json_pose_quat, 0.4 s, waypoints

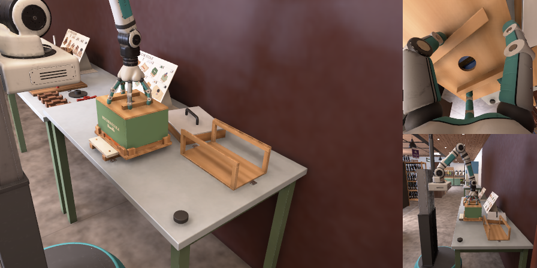R 442 89 212, 0 0 -100, 0 -100 0, 129, tips 0 -76 146, 89 -29 145, 43 56 147, -43 56 147, -89 -29 145. Base. Camera -189 -1037 718, 60 65 -46, 75 -65 6
{"arm": {"position": [0.442, 0.089, 0.212], "rotation": [0.001, 1.000, -0.002, 0.000], "gripper": 0.129, "thumb": [0.000, -0.076, 0.146], "index": [0.089, -0.029, 0.145], "middle": [0.043, 0.056, 0.147], "ring": [-0.043, 0.056, 0.147], "little": [-0.089, -0.029, 0.145]}, "base": [0.000, 0.000, 0.000]}

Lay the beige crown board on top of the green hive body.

{"arm": {"position": [0.442, 0.088, 0.211], "gripper": 0.134, "thumb": [0.000, -0.079, 0.147], "middle": [0.045, 0.060, 0.147], "ring": [-0.045, 0.059, 0.147]}}
